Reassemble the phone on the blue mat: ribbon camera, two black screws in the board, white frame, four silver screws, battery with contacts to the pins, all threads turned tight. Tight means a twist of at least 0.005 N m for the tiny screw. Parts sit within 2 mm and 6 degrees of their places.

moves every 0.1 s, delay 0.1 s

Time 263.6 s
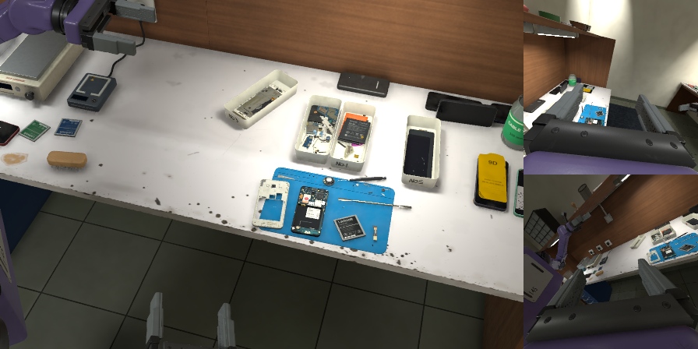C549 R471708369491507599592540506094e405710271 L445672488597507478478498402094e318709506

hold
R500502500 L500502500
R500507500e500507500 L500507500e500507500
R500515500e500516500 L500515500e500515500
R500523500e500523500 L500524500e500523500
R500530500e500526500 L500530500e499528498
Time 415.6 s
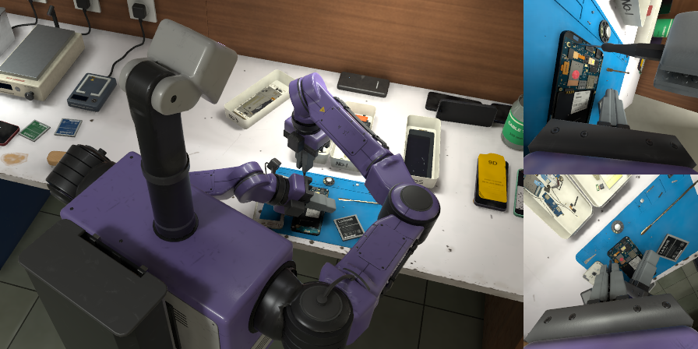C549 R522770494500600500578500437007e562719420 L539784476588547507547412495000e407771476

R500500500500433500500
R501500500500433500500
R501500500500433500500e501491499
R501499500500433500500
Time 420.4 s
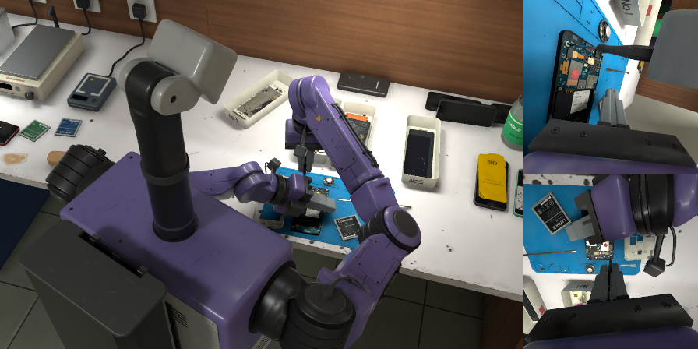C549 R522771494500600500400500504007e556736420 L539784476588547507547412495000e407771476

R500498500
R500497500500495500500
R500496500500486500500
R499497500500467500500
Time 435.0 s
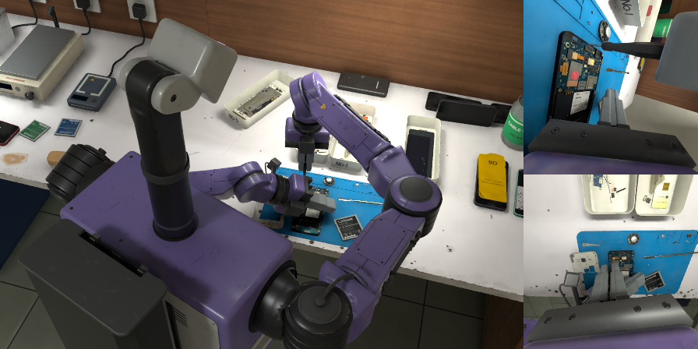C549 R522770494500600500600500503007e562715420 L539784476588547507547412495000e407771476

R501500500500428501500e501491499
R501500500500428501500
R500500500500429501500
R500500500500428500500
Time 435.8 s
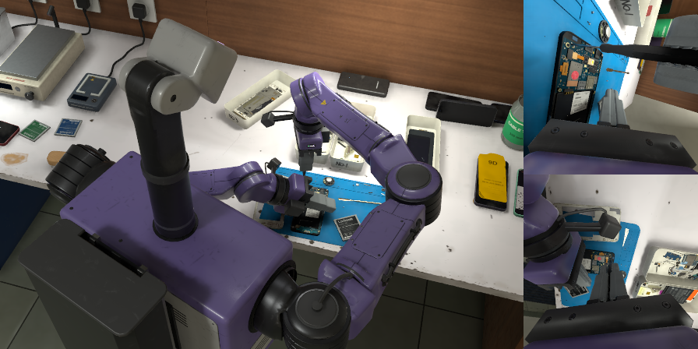C549 R522770494500600500480500598007e562707420 L539784476588547507547412495000e407771476

R500501500500432500500
R500502500500452500500
R500503500500480500500
R500503500500518500500
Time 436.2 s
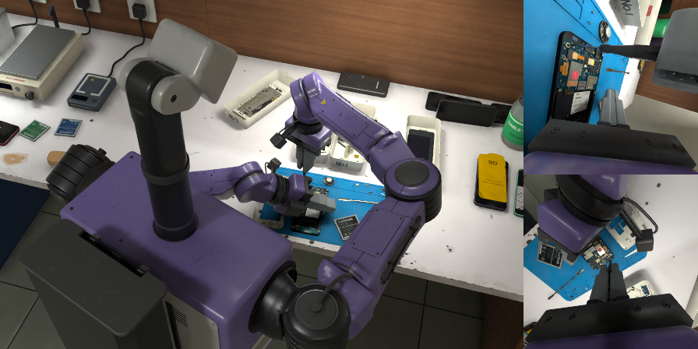C549 R522771494500600500420500560007e561705421 L539784476588547507547412495000e407771476

R500503500500547500500
R500501499500565500500
R500502499500572500500
R500502499500573500500
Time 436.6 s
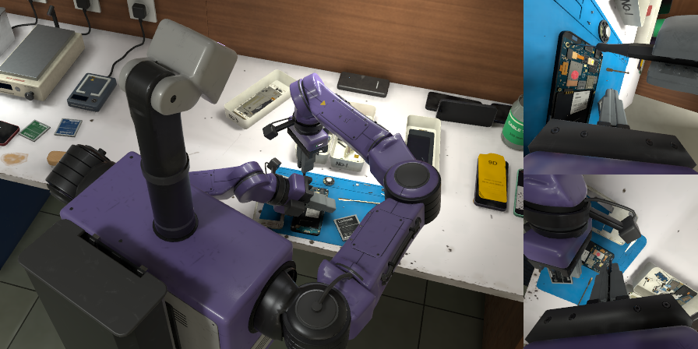C549 R523771494500600500462500593007e561706421 L539784476588547507547412495000e407771476

R500502500500573500500
R500502500500573500500e502514499
R500502500500573500500
R499502500500573500500
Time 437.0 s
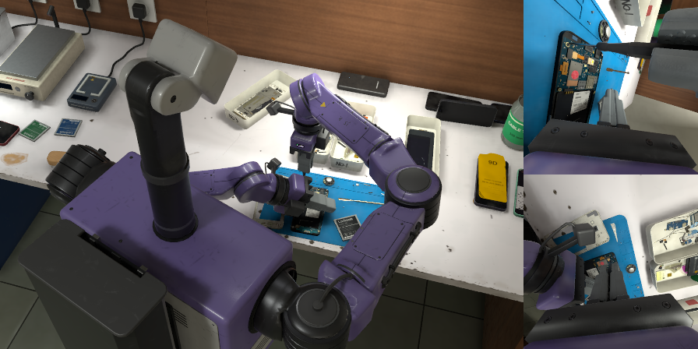C549 R522771494500600500548500588007e562709421 L539784476588547507547412495000e407771476

R499502500501573500500
R499502500501573500500
R500501500500573500500
R500501500500573500500e499516500
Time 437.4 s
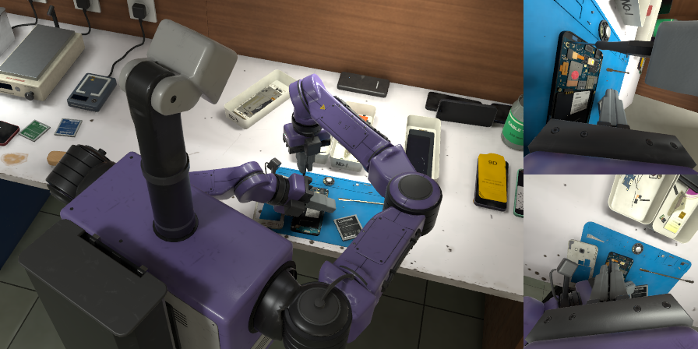C549 R522771494500600500598500518007e562713420 L539784476588547507547412495000e407771476

R500501500500574500500
R500502500500574500500
R500502500500573500500
R500503500500573500500
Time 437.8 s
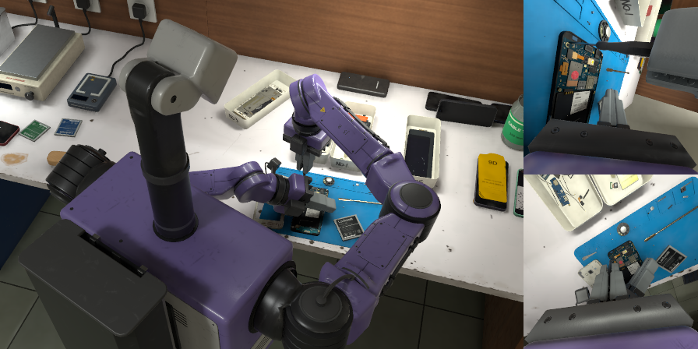C549 R522771494500600500576500435007e562719420 L539784476588547507547412495000e407771476

R500504500500573500500
R500504500500573500500
R500505500500573500500e494521500
R500505500499573500500
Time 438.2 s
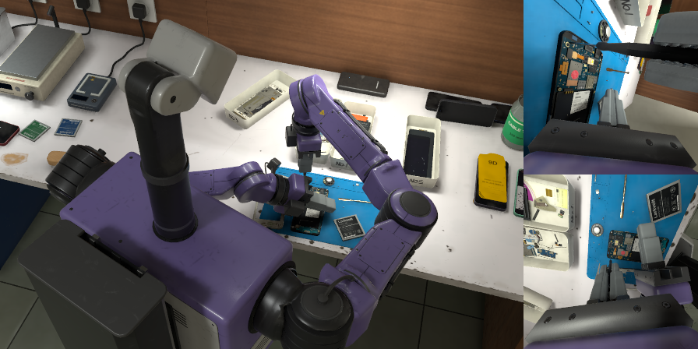C549 R522771494500600501498501400007e561723420 L539784476588547507547412495000e407771476

R500505500499573501500
R500505500500573501500
R500505500500573501500
R500505500500573501500
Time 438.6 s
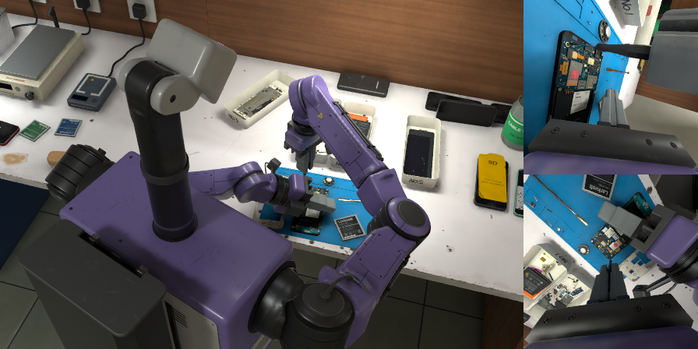C549 R522771494500600501421501438007e559730420 L539784476588547507547412495000e407771476

R501505500499569501500
R500505500499549501500
R500505500
hold
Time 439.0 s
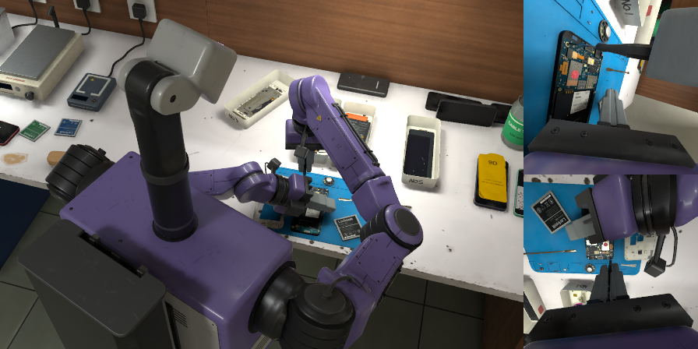C549 R522771494500600500400500507007e556735420 L539784476588547507547412495000e407771476

R500505500500501500500
hold
hold
R500501500
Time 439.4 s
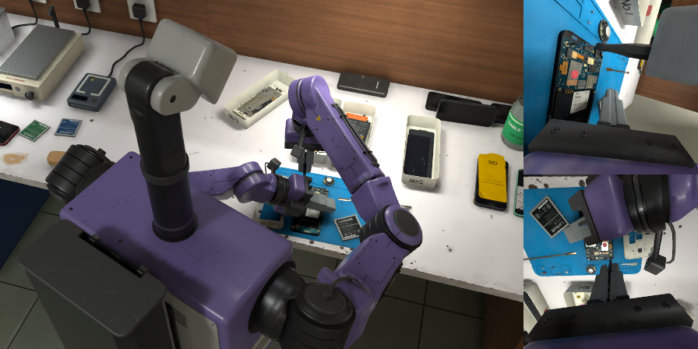C549 R522771494501600501401501510007e556735420 L539784476588547507547412495000e407771476

R500497500499499501500
R500496500499494501500
R500495500500486500500
R499497499500466500500
R499498499500447500500
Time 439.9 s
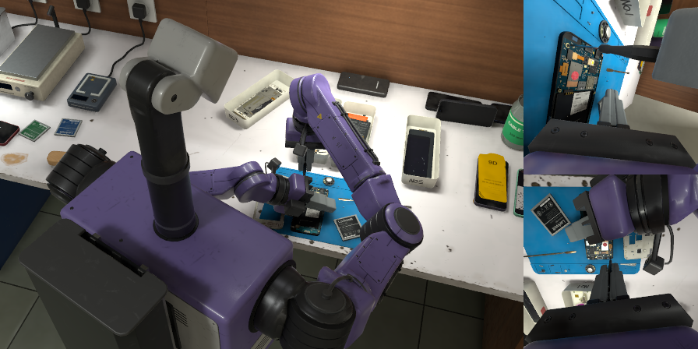C549 R522771494500600500400500504007e557734420 L539784476588547507547412495000e407771476

R499500499500433500500
R500500500500429500500
R499500500500428500500
R500499500500428500500
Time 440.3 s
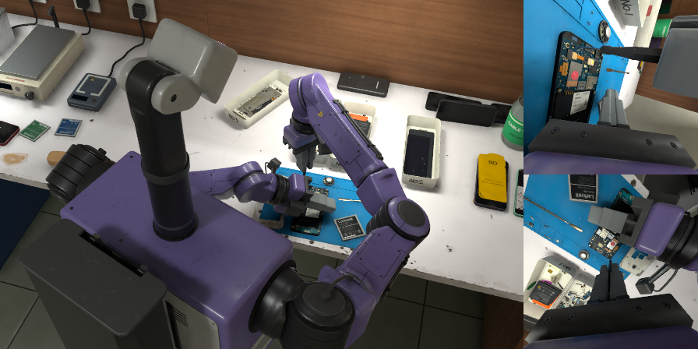C549 R522770494500600500422500438007e559729420 L539784476588547507547412495000e407771476

R500499499500428500500
R500500499500429500500e505489498
R500500499500429500500
R500500500500428501500
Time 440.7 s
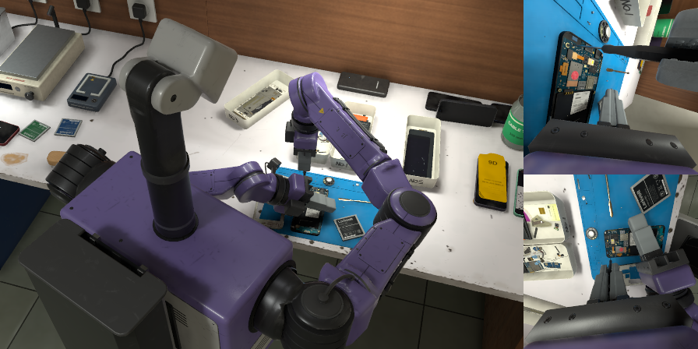C549 R522770494500600500498500400007e561723420 L539784476588547507547412495000e407771476

R500499500500428500500
R500500500500428500500
R500500499500428500500
R501500500500428501500
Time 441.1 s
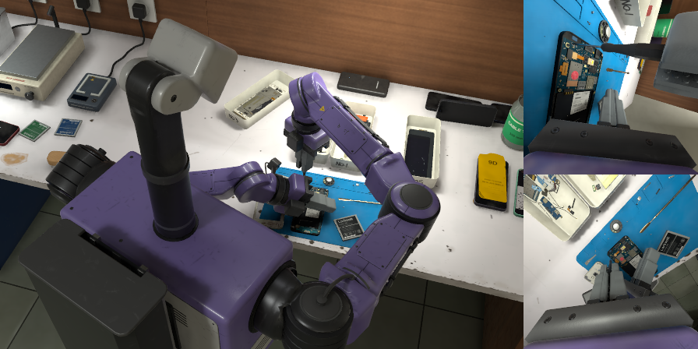C549 R522770494500600500575500434007e562718420 L539784476588547507547412495000e407771476

R501500500500428501500
R501500500500428500500
R501499500500428500500
R500499500500428500500e500492500
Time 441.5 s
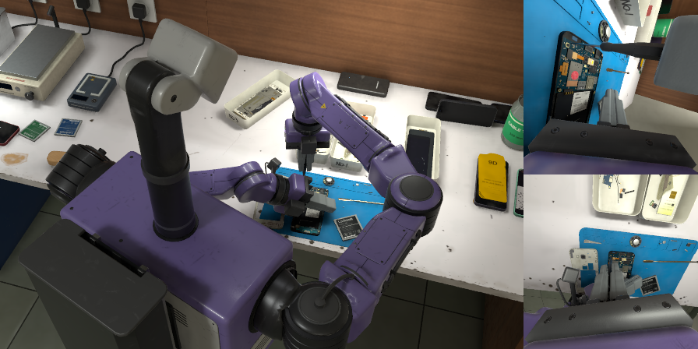C549 R522770494500600500599500515007e562713420 L539784476588547507547412495000e407771476

R500499500500428500500
R500500500500428500500
R501500500500428500500
R500500500500428500500
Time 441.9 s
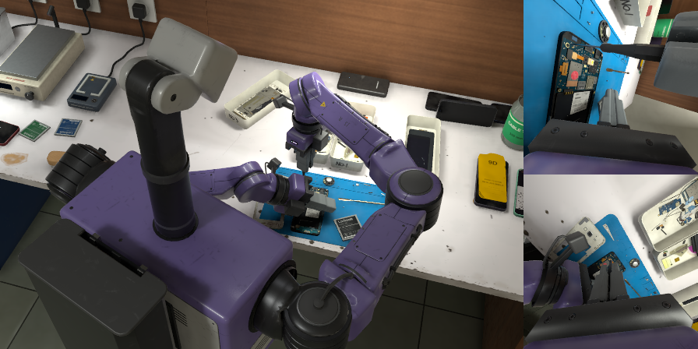C549 R522770494500600500552500586007e562710420 L539784476588547507547412495000e407771476

R500500501500428500500
R499500500500428500500
R500500500499428500500
R500501500499432500500
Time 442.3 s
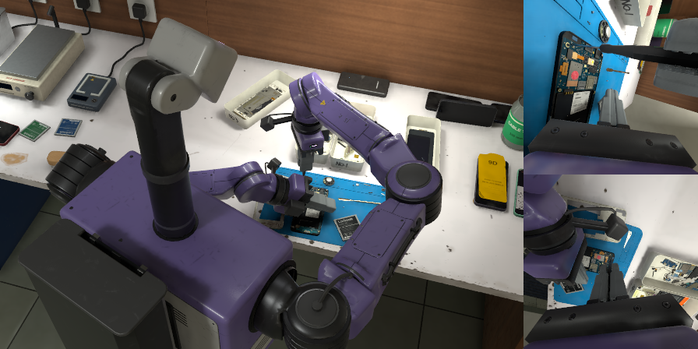C549 R522770494500600500468500595007e561706420 L539784476588547507547412495000e407771476

R500502500500452500500
R500503500500480500500
R500503500500518500500e501507500
R500503500500547500500
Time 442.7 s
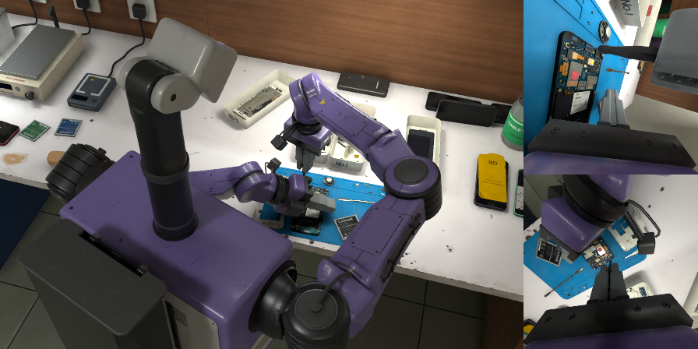C549 R522771494500600500418500558007e561703421 L539784476588547507547412495000e407771476

R500502500500566500500
R500501499500572500500
R500501499500573500500
R500501499501573500500
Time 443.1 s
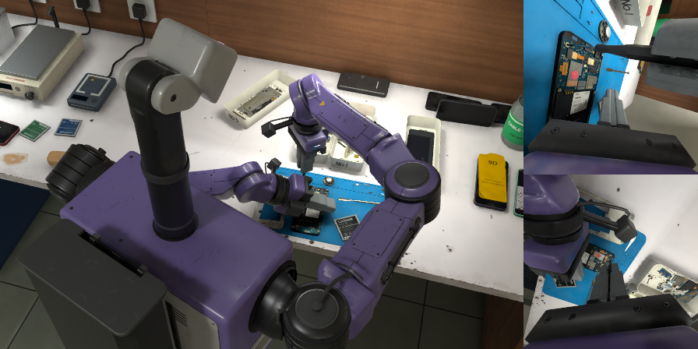C549 R522771494501600500471500596007e561706421 L539784476588547507547412495000e407771476

R500501500500573500500e502514499
R499501500500573500500
R499501500500573501500
R499501500501573500500
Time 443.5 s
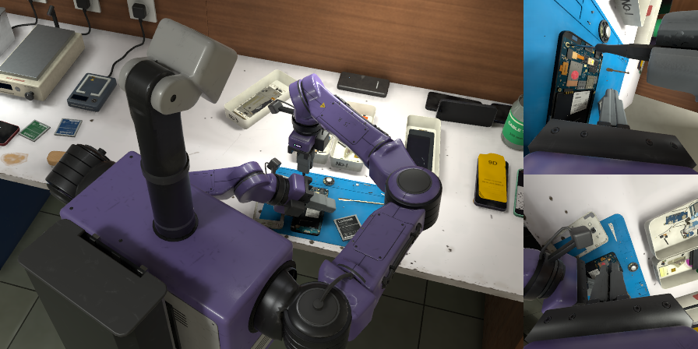C549 R522771494500600499556500583007e562710421 L539784476588547507547412495000e407771476

R499501500501573500500
R499501500501573500500
R500501501501573500500
R500501501501573500500
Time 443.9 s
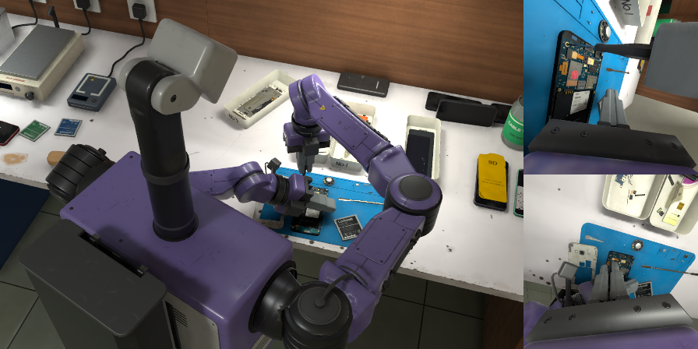C549 R522771494500600500600500509007e562714420 L539784476588547507547412495000e407771476

R500502501500573500500e499519498
R500503501500573500500
R500503501500573500500
R500504501500573500500
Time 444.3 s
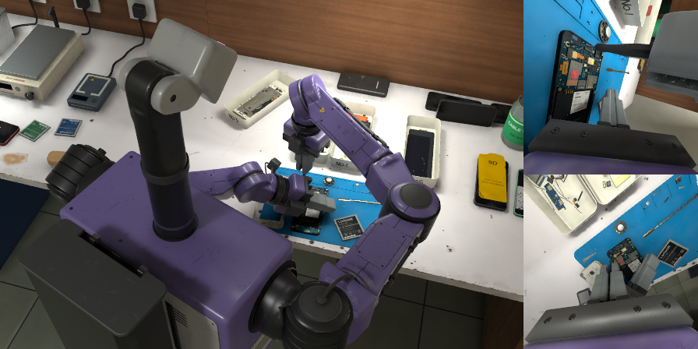C549 R522771494500600500570500429007e562720420 L539784476588547507547412495000e407771476

R500504501500573500500
R500505501500573500500
R500505500500573500500
R501505500500573500500
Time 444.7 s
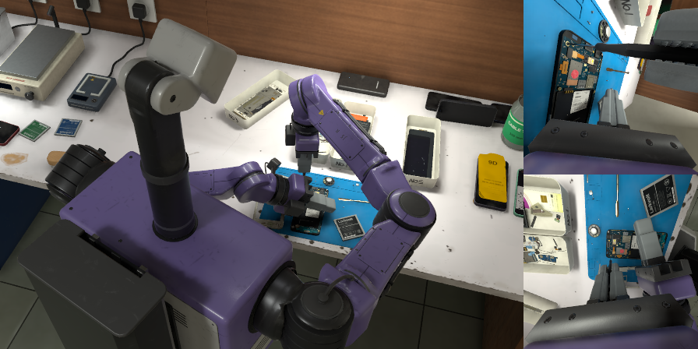C549 R522771494500600500489500401007e560725420 L539784476588547507547412495000e407771476

R501505500500573500500
R501505500500573500500
R501505500500573500500
R501505500500569501500
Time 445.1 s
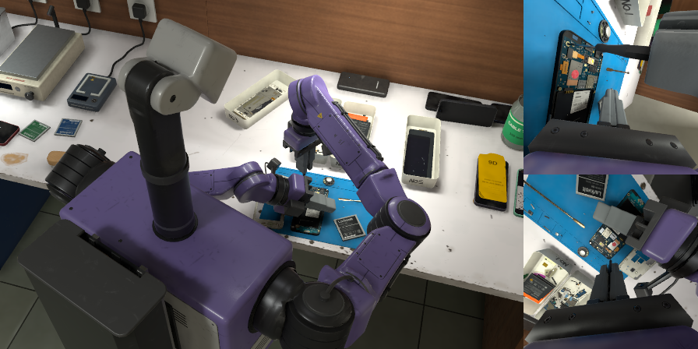C549 R522771494501600501416501445007e559730420 L539784476588547507547412495000e407771476

R500505500499549501500
R500505500499525501500
hold
hold
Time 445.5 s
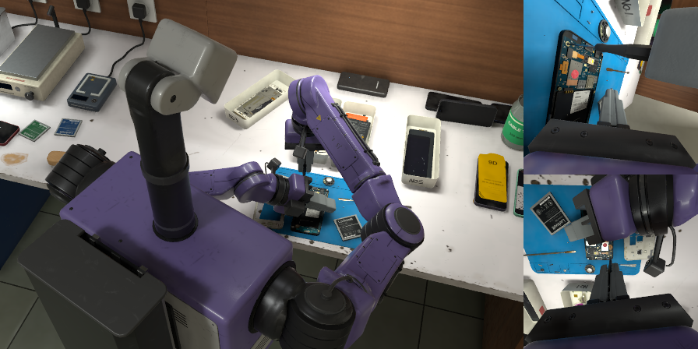C549 R522772494500600500400500507007e557734420 L539784476588547507547412495000e407771476

hold
R500501500
R500497500
R500496500500494500500
R500495500500486500500
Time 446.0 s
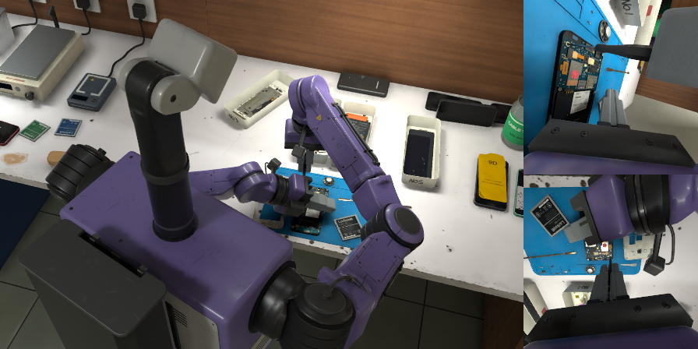C549 R522771494500600500400500508007e557734420 L539784476588547507547412495000e407771476

R500497500500466500500
R500498500500447500500e505490500
R500500500500433500500
R499500500500429500500
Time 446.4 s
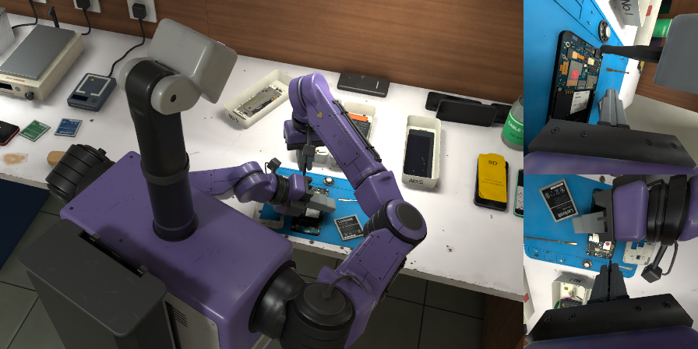C549 R522770494500600500403500474007e558731420 L539784476588547507547412495000e407771476

R499499500500428500500
R500499499500428500500
R500500499500428500500
R500500499500428500500
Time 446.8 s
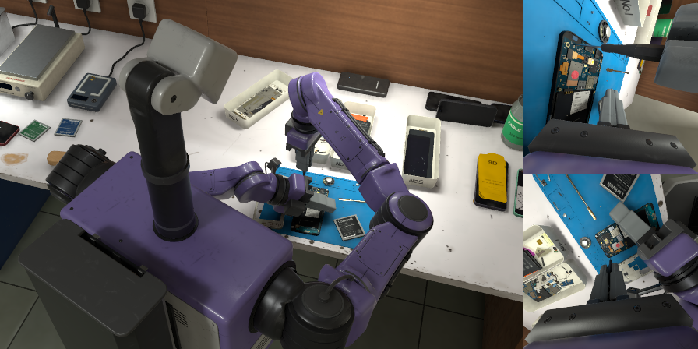C549 R522770494500600500457500409007e560726420 L539784476588547507547412495000e407771476

R500500500500428500500
R500500499500428500500
R500500499500428500500
R500500499500428501500e502489500
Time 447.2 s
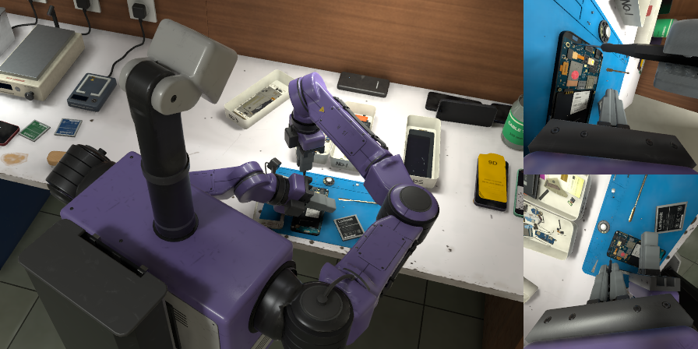C549 R522770494500600500542500409007e561720420 L539784476588547507547412495000e407771476

R501499500500429501500
R501500500500429500500
R501500500500428500500
R500500500500428500500
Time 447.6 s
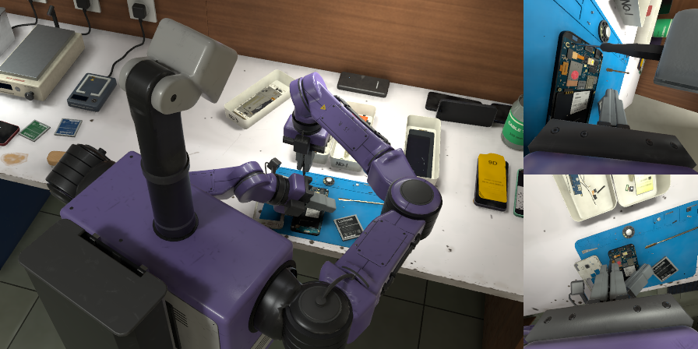C549 R522770494500600500596500474007e562715420 L539784476588547507547412495000e407771476

R500499500500428500500
R500499500500428500500
R501500500500428500500e499491501
R501500501500428500500
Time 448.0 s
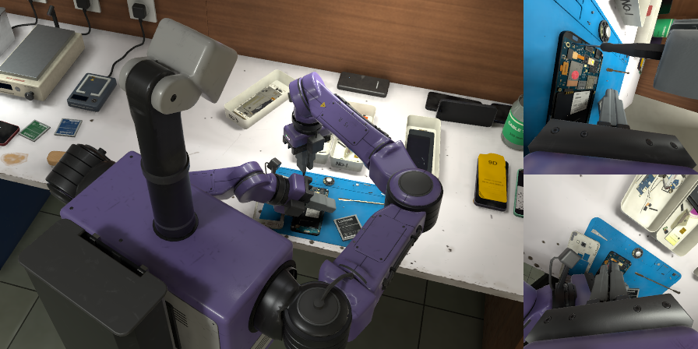C549 R522770494500600500582500557007e562710420 L539784476588547507547412495000e407771476

R500500500500428501500
R500499500500428500500
R500499500500428500500
R500500500500428500500
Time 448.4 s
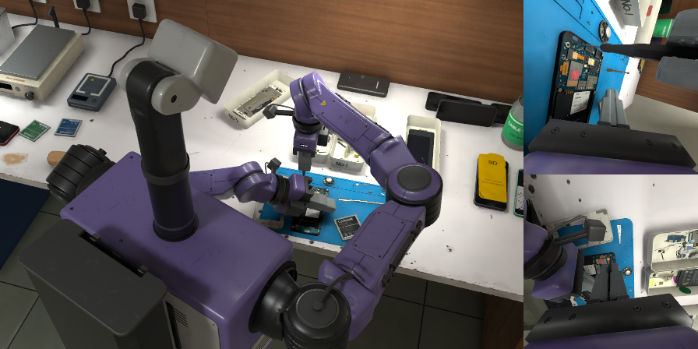C549 R522770494500600500509500600007e562707420 L539784476588547507547412495000e407771476

R500501501500428500500
R500502501500432500500
R500503500500452500500
R499503500499480500500
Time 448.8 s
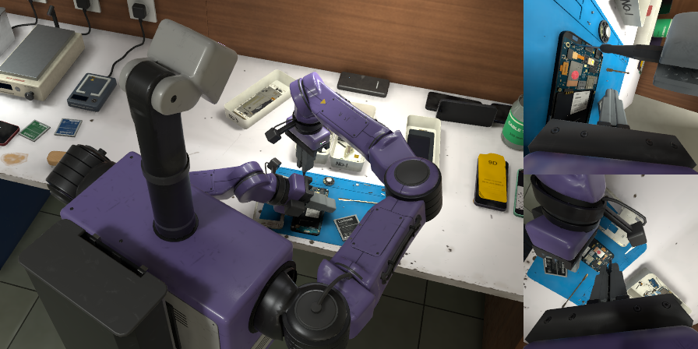C549 R522770494500600501430500571007e561704420 L539784476588547507547412495000e407771476

R500503500500518500500e501506500
R500502500500547500500
R501501499500566500500
R500502499500572500500
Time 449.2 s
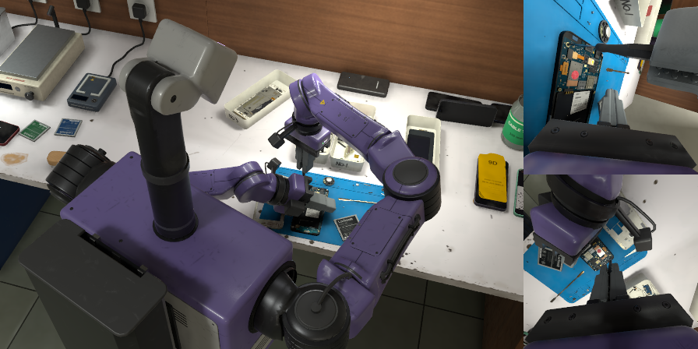C549 R522771494500600500432500573007e561705421 L539784476588547507547412495000e407771476

R500502499500574500500e502512500
R500502499500574500500
R500502499500574500500
R500502500500574500500
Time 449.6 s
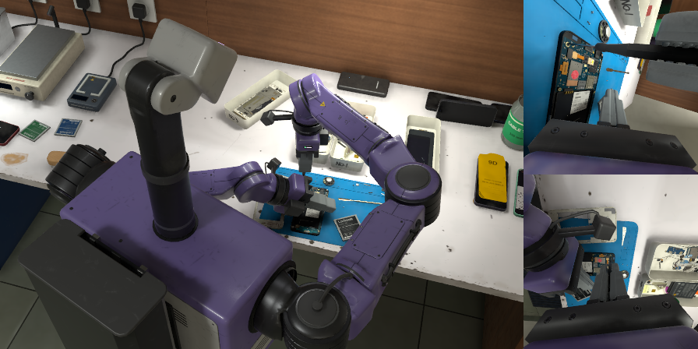C549 R522771494501600500512500599007e562708421 L539784476588547507547412495000e407771476

R500502500500574500500
R500502500500574500500
R500502500500574500500e502516499 Le500501500
R500502500500574500500
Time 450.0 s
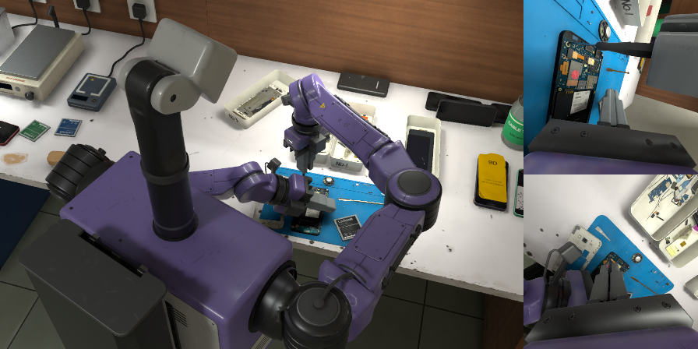C549 R522771494500600500585500553007e562711421 L539784476588547507547412495000e407771476

R500501500500574500500
R500501500500573500500
R500502500500573500500
R500503500500573500500
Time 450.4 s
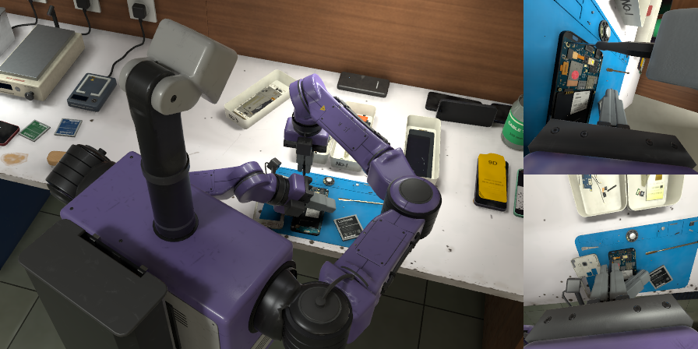C549 R522771494500600500595500468007e562716420 L539784476588547507547412495000e407771476

R500503500500574500500e498519499
R500504500500574500500
R500504500500573500500
R500505500499573500500
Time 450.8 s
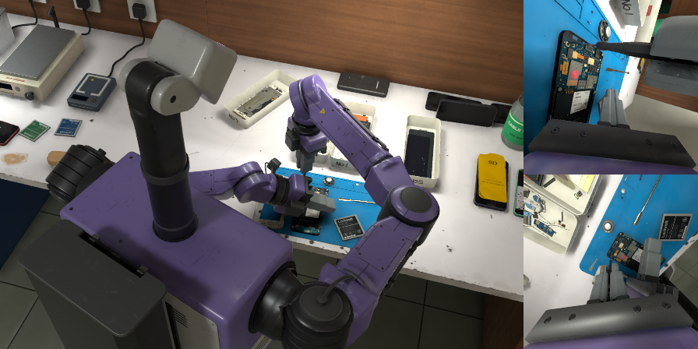C549 R522771494500600501535501406007e561722420 L539784476588547507547412495000e407771476

R500505500499573500500
R500505500499573500500
R500505500500573501500
R500505500500573501500
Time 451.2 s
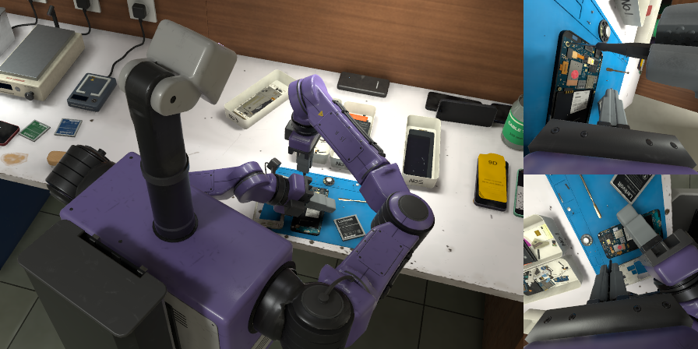C549 R522771494501600500450501414007e560727420 L539784476588547507547412495000e407771476

R500505500500574501500
R500505500499570501500e490522499
R500505500499549501500e492517499
R500505499500525501500
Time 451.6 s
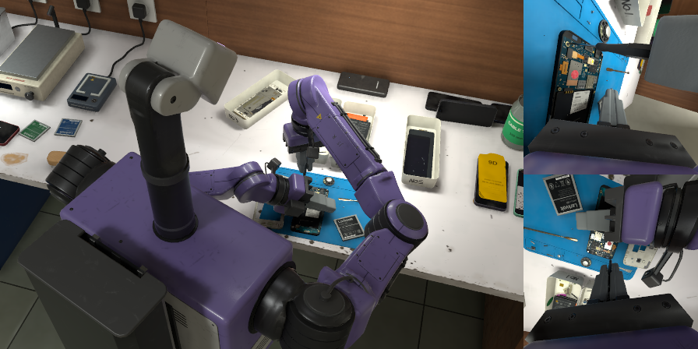C549 R522771494501600501401501484007e558732420 L539784476588547507547412495000e407771476

hold
hold
R500505500499500501500
hold
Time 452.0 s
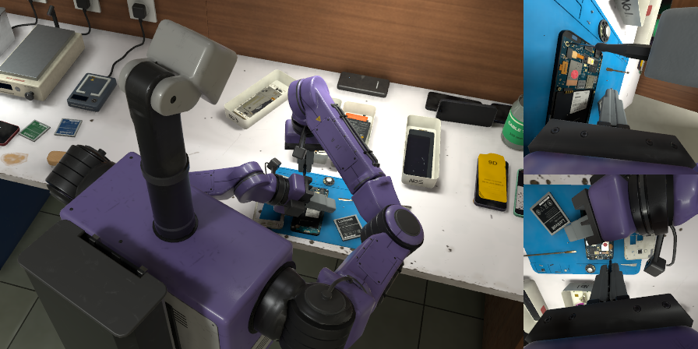C549 R522771494501600501400501506007e557735420 L539784476588547507547412495000e407771476

hold
R499501500
R499497500499499501500
R499496500499494501500
